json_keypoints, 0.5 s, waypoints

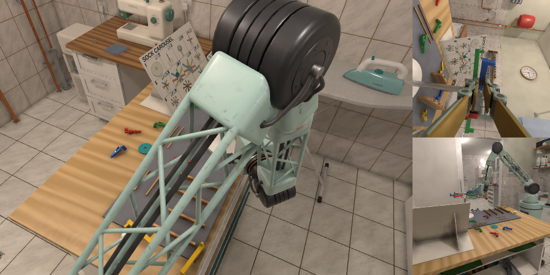R 818 -153 1101, 84 55 -1, 1 0 100, 13. Base. Camera 70 -247 1726, 68 15 -72, 24 -97 3
{"arm": {"points": [717.2, -219.0, 1101.3, 817.6, -153.4, 1084.3, 817.8, -153.3, 1117.1]}, "base": [0.0, 0.0, 0.000]}

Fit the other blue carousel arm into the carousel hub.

{"arm": {"points": [717.5, -218.5, 1088.7, 818.0, -153.0, 1077.6, 818.1, -153.0, 1097.6]}, "base": [0.0, 0.1, 0.000]}
